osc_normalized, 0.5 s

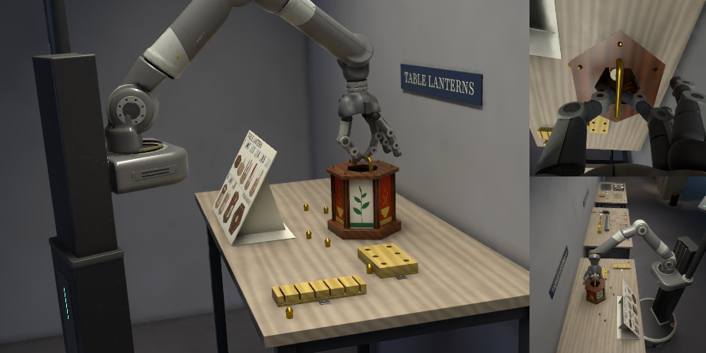R 665 -119 225, 4 -1 -100, 97 -22 4, 5, tips 0 -14 176, 30 95 177, 0 14 178, -30 94 177. Base. Camera -483 -1592 614, 48 85 -23, 86 -50 -6

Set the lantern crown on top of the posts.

[0.000, 0.000, 0.000, 0.000, 0.000, 0.000, 0.62, 0.000, -0.145, 0.031, 0.000, 0.107, -0.057, 0.000, 0.180, 0.056, 0.000, 0.107, -0.057, 0.000, 0.000, 0.000]
